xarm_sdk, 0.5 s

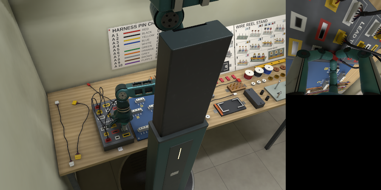R 128 181 830, 33 1 -95, 94 -13 32, 12, tips 0 -11 136, 14 8 139, -14 8 139. Base. Camera -630 386 1924, 61 -26 -75, -38 -93 2
arm.set_servo_cartesian([128.4, 180.9, 829.6, 161.3, -3.0, 83.1])
arm.set_gripper_position(67)
arm.move_thumb(0.0, -10.6, 136.2)
arm.move_index(13.6, 7.8, 139.4)
arm.move_middle(-13.9, 8.0, 139.3)
base.move(0.0, 0.0, 0.0)

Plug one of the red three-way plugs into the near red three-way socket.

arm.set_servo_cartesian([122.5, 181.0, 830.1, 163.7, -4.3, 84.1])
arm.set_gripper_position(0)
arm.move_thumb(0.0, -10.7, 136.2)
arm.move_index(1.0, 0.8, 130.5)
arm.move_middle(-1.4, 0.5, 130.9)
